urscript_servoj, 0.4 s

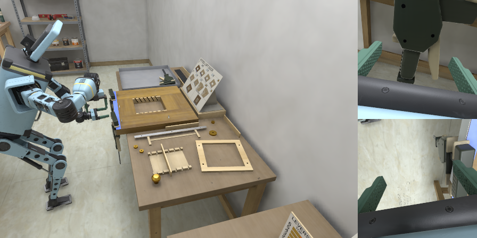R joints 123 67 -82 125 97 -98 -31, 412 -305 938, 0 0 -100, 100 -1 0, 110. L joints 64 16 -90 87 -60 -75 106, 527 18 703, 100 -9 0, -9 -100 -2, 110. Torso joints 358. Base. Camera 213 -1681 1712, 43 72 -54, 87 -49 4
servoj([2.1471, 1.1762, -1.4295, 2.1848, 1.6904, -1.7093, -0.5438]) # right
rq_move(0) # right
servoj([1.1086, 0.2839, -1.5793, 1.5129, -1.0539, -1.3068, 1.8567]) # left
rq_move(1) # left
set_torso([0.358])
set_base([0.000, 0.000, 0.0000])

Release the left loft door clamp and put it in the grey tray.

servoj([1.1583, 0.2501, -1.5449, 1.4102, -1.0188, -1.2166, 1.8956]) # left
